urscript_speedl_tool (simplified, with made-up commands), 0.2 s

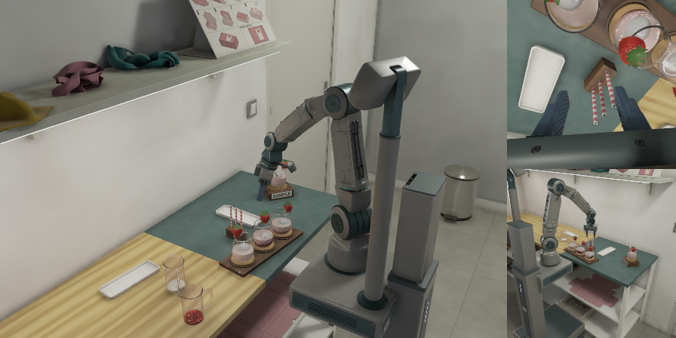R 9 824 1571, -27 96 2, -11 -1 -99, 53. Base. Camera 1015, -1 42 91, 100 2 0

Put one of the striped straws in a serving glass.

speedl(in_tool([-0.097, 0.050, 0.031, 0.12, 0.55, 0.44]), a=5)
rq_move(133)
set_base([0.000, 0.000, 0.00])
